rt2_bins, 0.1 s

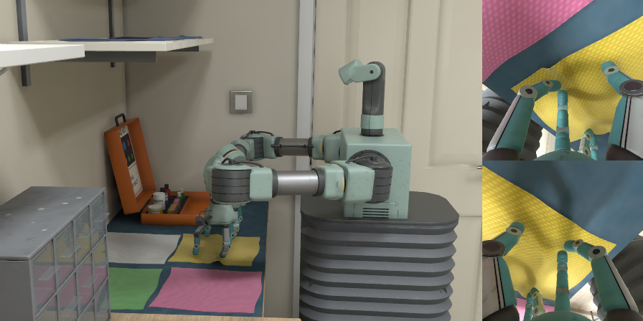R 438 -61 25, -1 0 -100, -100 2 1, 48, tips 0 -73 147, 10 5 146, -10 5 146. L 444 97 24, -1 0 -100, 100 -2 -1, 48, tips 0 73 147, 10 -6 146, -10 -6 146. Base. Camera 211 1718 643, 11 -97 -21, -99 -11 0

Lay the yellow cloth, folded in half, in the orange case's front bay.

0 126 128 127 128 128 128 169 128 128 128 128 128 128 128 128 128 125 128 126 128 128 128 168 128 128 128 128 128 128 128 128 128 128 128 128
